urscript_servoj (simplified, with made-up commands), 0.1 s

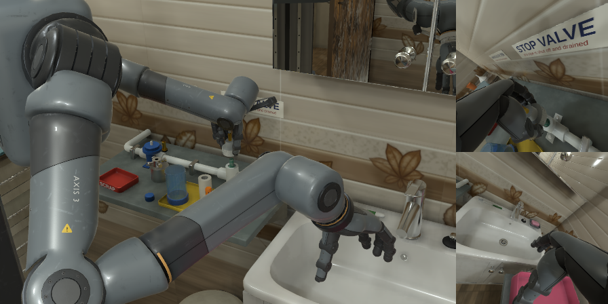R joints -32 35 15 131 38 -63 4, 390 -425 215, 0 1 -100, 100 0 0, 96, tips 17 -13 122, 29 106 123, 6 107 125, -18 107 121. L joints 41 28 -64 79 26 -105 138, 568 186 119, 0 1 -100, -12 -99 -1, 39, tips 16 -18 124, 26 -74 124, 6 -73 124, -14 -43 56. Torso joints 910. Base. Camera -158 -917 819, 48 74 -48, 82 -56 -5
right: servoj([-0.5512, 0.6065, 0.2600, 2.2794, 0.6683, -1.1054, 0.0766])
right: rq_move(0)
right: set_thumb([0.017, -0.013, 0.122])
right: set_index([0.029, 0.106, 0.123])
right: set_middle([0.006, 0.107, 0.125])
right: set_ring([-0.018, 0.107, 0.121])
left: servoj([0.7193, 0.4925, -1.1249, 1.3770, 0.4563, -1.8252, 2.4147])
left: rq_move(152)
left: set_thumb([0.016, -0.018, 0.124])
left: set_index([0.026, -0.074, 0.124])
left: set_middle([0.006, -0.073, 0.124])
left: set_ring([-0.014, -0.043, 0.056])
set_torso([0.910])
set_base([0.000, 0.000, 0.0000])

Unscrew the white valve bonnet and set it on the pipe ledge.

right: servoj([-0.5506, 0.6057, 0.2572, 2.2795, 0.6643, -1.1050, 0.0780])
left: servoj([0.7235, 0.5674, -1.0999, 1.4434, 0.4821, -1.8421, 2.3863])
left: rq_move(192)
left: set_thumb([0.019, -0.039, 0.119])
left: set_index([0.025, -0.063, 0.123])
left: set_middle([0.006, -0.064, 0.122])
left: set_ring([-0.013, -0.042, 0.057])
set_base([0.000, 0.000, 0.0005])
